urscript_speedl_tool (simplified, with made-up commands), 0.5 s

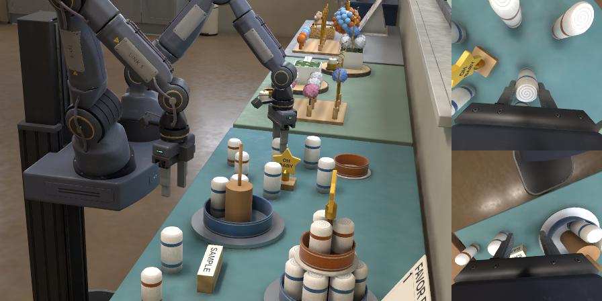R -102 629 1379, 0 100 0, 49 0 87, 55. L 189 699 1861, 0 100 0, -31 0 95, 46. Base. Camera 781, 1 36 93, 100 -3 0

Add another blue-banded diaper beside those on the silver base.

right: speedl(in_tool([0.000, 0.000, 0.000, 0.00, 0.00, 0.00]), a=5)
right: rq_move(128)
left: speedl(in_tool([0.001, -0.002, -0.059, 0.00, 0.00, 0.00]), a=5)
left: rq_move(163)
set_base([0.000, 0.000, 0.000])
